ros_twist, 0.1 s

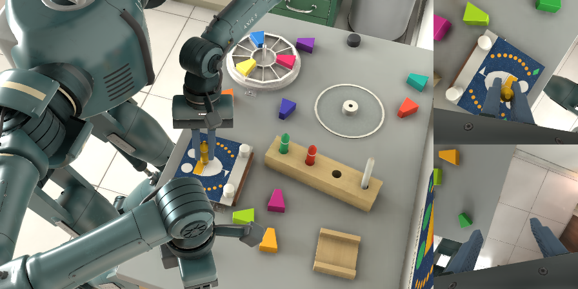R 382 -344 962, 4 2 -100, 53 -85 1, 72. L 288 -61 856, 11 -29 -95, -94 -34 0, 15. Base. Camera 537 -687 1830, -19 55 -82, 94 33 -1

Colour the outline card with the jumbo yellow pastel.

right_twist: {linear: {x: 0.000, y: 0.000, z: 0.000}, angular: {x: 0.00, y: 0.00, z: 0.00}}
right_gripper: {position: 0.072}
left_twist: {linear: {x: 0.001, y: -0.077, z: 0.000}, angular: {x: 0.00, y: 0.00, z: 0.00}}
left_gripper: {position: 0.007}
cmd_vel: {linear: {x: 0.000, y: 0.000}, angular: {z: 0.00}}
